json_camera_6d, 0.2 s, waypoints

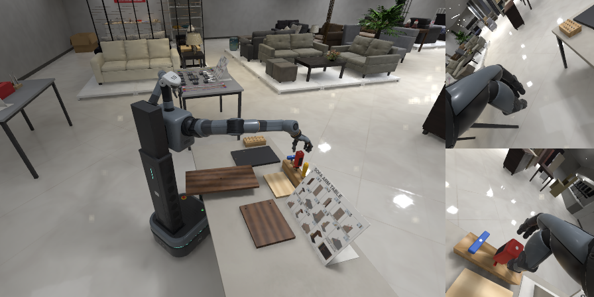R 502 6 1477, 2 83 55, 97 -15 18, 64, tips 17 6 123, 27 87 125, 6 87 124, -16 88 121. L -394 -461 2011, 1 84 55, -90 24 -36, 11, tips 17 -33 124, 25 -60 125, 6 -61 125, -14 -60 121. Base. Camera 1799, -1 -83 -56
{"right": {"position": [0.502, 0.006, 1.477], "rotation": [-0.233, -0.533, 0.813, 0.972, -0.148, 0.181], "gripper": 0.064, "thumb": [0.017, 0.006, 0.123], "index": [0.027, 0.087, 0.125], "middle": [0.006, 0.087, 0.124], "ring": [-0.016, 0.088, 0.121]}, "left": {"position": [-0.394, -0.461, 2.011], "rotation": [0.431, 0.491, -0.757, -0.902, 0.244, -0.356], "gripper": 0.011, "thumb": [0.017, -0.033, 0.124], "index": [0.025, -0.060, 0.125], "middle": [0.006, -0.061, 0.125], "ring": [-0.014, -0.060, 0.121]}, "base": [0.000, 0.000, 0.000]}

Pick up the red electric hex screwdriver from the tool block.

{"right": {"position": [0.501, 0.021, 1.488], "rotation": [-0.232, -0.533, 0.813, 0.972, -0.148, 0.180], "gripper": 0.065, "thumb": [0.017, 0.006, 0.123], "index": [0.027, 0.087, 0.125], "middle": [0.006, 0.088, 0.124], "ring": [-0.016, 0.088, 0.121]}, "left": {"position": [-0.394, -0.461, 2.011], "rotation": [0.431, 0.491, -0.757, -0.902, 0.244, -0.356], "gripper": 0.011, "thumb": [0.017, -0.033, 0.123], "index": [0.025, -0.061, 0.125], "middle": [0.006, -0.061, 0.125], "ring": [-0.014, -0.060, 0.121]}, "base": [0.000, 0.000, 0.000]}
